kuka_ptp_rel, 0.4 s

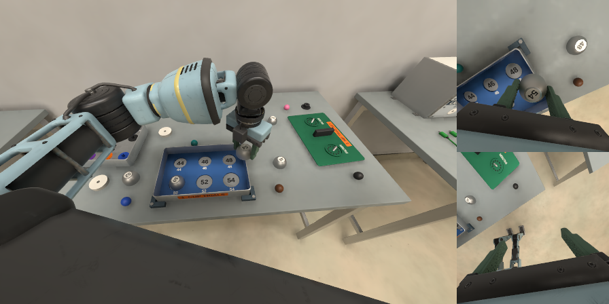R joints 14 121 35 104 -56 99 -150, 410 -402 1150, 0 0 -100, 0 -100 0, 110. L joints 111 19 -79 95 83 -99 50, 500 44 922, 1 0 -100, -42 -91 0, 53. Torso joints 389. Base. Camera 194 19 1287, 61 15 -78, 25 -97 0

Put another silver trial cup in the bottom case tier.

R: PTP_REL {A1 -0.09, A2 0.01, A3 -0.01, A4 -0.13, A5 -0.03, A6 -0.02, A7 -0.11}
L: PTP_REL {A1 -2.95, A2 6.33, A3 -0.34, A4 14.07, A5 -0.64, A6 0.38, A7 6.97}
L: GRIP(42.8)
